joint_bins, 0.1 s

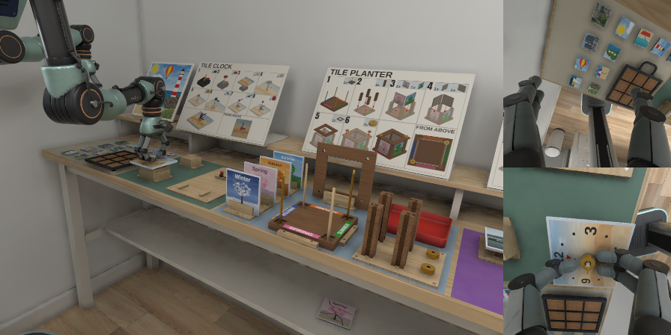R joints 1 2 97 2 -98 -168, 425 -250 881, 0 0 -100, -98 20 0, 24, tips 0 -21 129, 12 20 131, -12 20 131. L joints 44 -9 62 -7 -107 94, 625 161 1045, 0 0 -100, 0 -100 0, 126, tips 0 75 145, 12 -74 147, -12 -74 147. Torso joints 872. Base. Camera -519 -833 1207, 92 24 -31, 26 -96 4

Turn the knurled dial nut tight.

127 128 129 129 129 130 30 128 130 128 128 126 128 128 126 128 128 128 128 128 128 128 255 128 128 128 128 128 128 128 128 128 128 128 128 128
